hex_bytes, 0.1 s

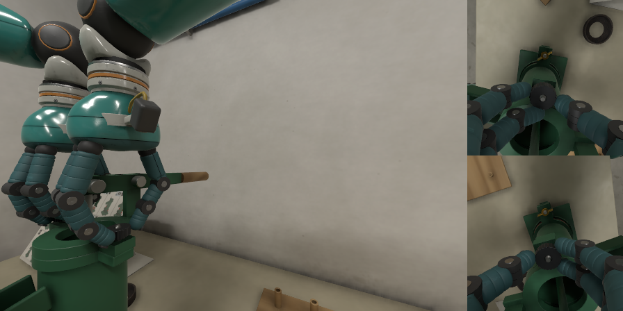R -133 80 198, 0 100 0, -62 0 -79, 19, tips 0 -18 144, 12 17 147, -12 19 147. L -244 80 249, 0 100 0, 30 0 95, 15, tips 0 18 144, 12 -21 147, -12 -7 144. Base. Head 25 0. Camera 355, 0 0 100, 100 0 0

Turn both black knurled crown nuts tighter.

8187FB7C0800800800B2880079680680087E7FE80086D7FD80C8017C2800800800B4380086680B8007A880480076680B800800800800800
